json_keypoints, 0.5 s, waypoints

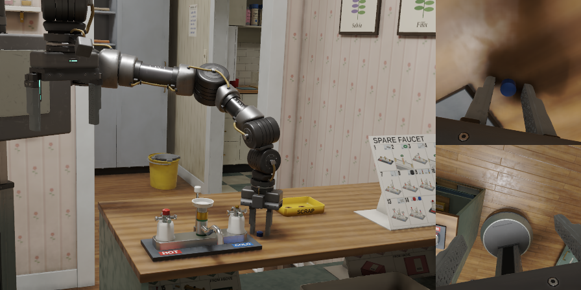R 600 -156 397, 0 0 -100, 0 -100 0, 110. L 556 513 17, 0 0 -100, 94 35 0, 34. Base. Camera 1433 -717 550, -64 75 -19, 76 65 4
{"right": {"points": [599.7, -156.3, 517.0, 599.6, -91.3, 397.0, 599.6, -221.3, 397.0]}, "left": {"points": [555.9, 513.3, 136.9, 581.5, 522.8, 17.0, 531.0, 504.0, 16.8]}, "base": [0.0, 0.0, 0.000]}

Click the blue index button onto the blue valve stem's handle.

{"right": {"points": [599.3, -156.6, 517.2, 599.3, -91.6, 397.2, 599.3, -221.6, 397.2]}, "left": {"points": [555.4, 513.4, 135.4, 569.5, 518.5, 15.4, 542.4, 508.5, 15.3]}}
